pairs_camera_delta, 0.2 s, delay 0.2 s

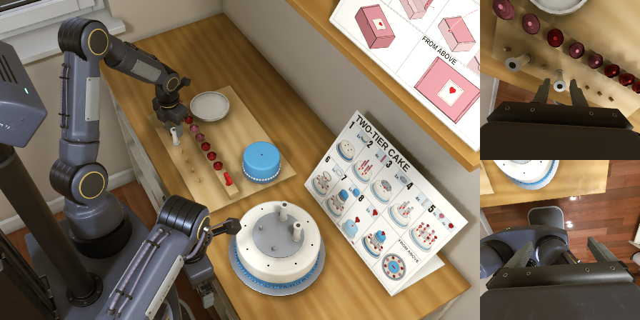R -91 237 969, 1 62 78, 47 69 -55, 110. L -214 -99 1558, 2 62 78, 77 49 -41, 39. Base. Camera 1238, -1 -62 -78

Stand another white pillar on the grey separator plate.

R: position x=+0 y=+0 z=+0 | L: position x=+0 y=+0 z=+0 rotation rx=+0.2 ry=-0.3 rz=+0.2 grip=-39
